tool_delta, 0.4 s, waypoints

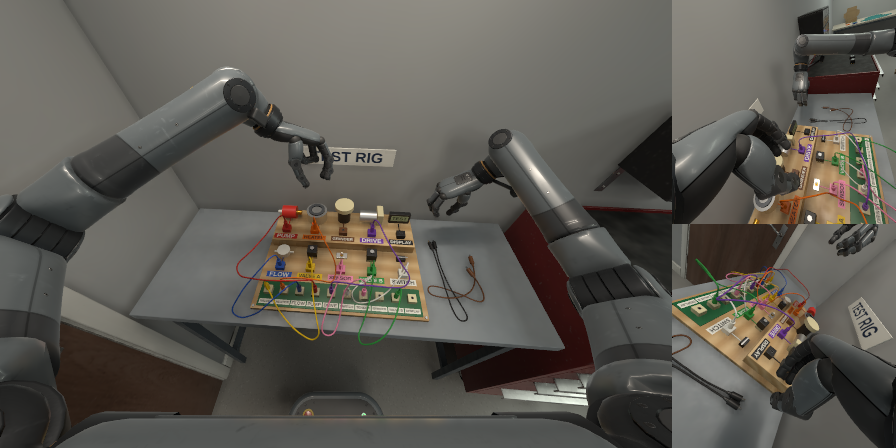R 329 490 483, 2 100 5, -100 2 5, 22, tips 17 28 123, 25 66 124, 6 66 124, -13 40 67. L -48 318 425, 19 94 -27, -82 0 -58, 36, tips 17 -20 124, 26 -73 125, 6 -73 124, -13 -41 67. Base. Head 0 49. Camera 643, 0 75 66, 100 0 0

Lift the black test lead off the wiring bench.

R524512602498507488500t500500500i500500500m500500500r500500500 L511494496500500499499t500500500i500500500m500500500r500500500 B500500500
